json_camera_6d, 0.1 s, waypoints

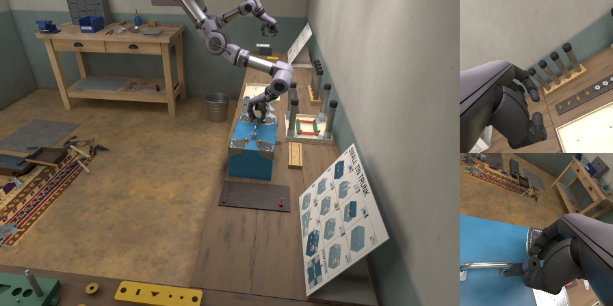R 123 -155 1418, 1 83 56, -73 -38 58, 29, tips 15 25 124, 22 69 125, 5 69 125, -11 40 66, -27 37 60. L 243 -707 1919, 5 84 54, -100 1 7, 7, tips 15 -31 108, 22 -62 109, 5 -43 74, -11 -40 66, -27 -38 59. Base. Camera 1623, 0 -84 -55
{"right": {"position": [0.123, -0.155, 1.418], "rotation": [-0.687, 0.410, -0.600, -0.726, -0.376, 0.575], "gripper": 0.029, "thumb": [0.015, 0.025, 0.124], "index": [0.022, 0.069, 0.125], "middle": [0.005, 0.069, 0.125], "ring": [-0.011, 0.040, 0.066], "little": [-0.027, 0.037, 0.060]}, "left": {"position": [0.243, -0.707, 1.919], "rotation": [-0.054, 0.547, -0.835, -0.997, 0.012, 0.072], "gripper": 0.007, "thumb": [0.015, -0.031, 0.108], "index": [0.022, -0.062, 0.109], "middle": [0.005, -0.043, 0.074], "ring": [-0.011, -0.040, 0.066], "little": [-0.027, -0.038, 0.059]}, "base": [0.000, 0.000, 0.000]}

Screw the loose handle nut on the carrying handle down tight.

{"right": {"position": [0.122, -0.155, 1.418], "rotation": [-0.674, 0.411, -0.614, -0.739, -0.368, 0.564], "gripper": 0.029, "thumb": [0.015, 0.024, 0.124], "index": [0.022, 0.069, 0.125], "middle": [0.005, 0.069, 0.125], "ring": [-0.011, 0.040, 0.066], "little": [-0.027, 0.037, 0.059]}, "left": {"position": [0.243, -0.707, 1.919], "rotation": [-0.054, 0.546, -0.836, -0.997, 0.012, 0.072], "gripper": 0.007, "thumb": [0.015, -0.031, 0.108], "index": [0.022, -0.063, 0.109], "middle": [0.005, -0.044, 0.073], "ring": [-0.011, -0.040, 0.065], "little": [-0.027, -0.038, 0.060]}, "base": [0.000, -0.001, 0.000]}
